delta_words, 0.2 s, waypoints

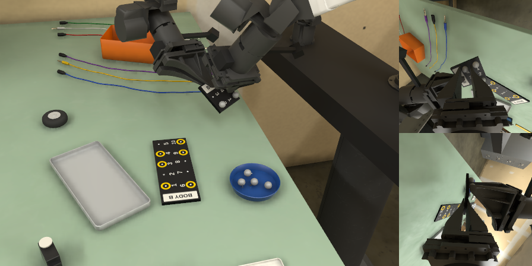R 37 465 787, 46 52 -72, 42 -84 -33, 5. L 78 465 787, -44 83 34, 40 52 -75, 21. Camera 563, 2 60 80, 100 -3 0

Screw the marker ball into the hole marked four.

R right 0 tipleft 1 close 5 L left 1 down 2 tipaway 17 ccw 33 tipright 13 close 5
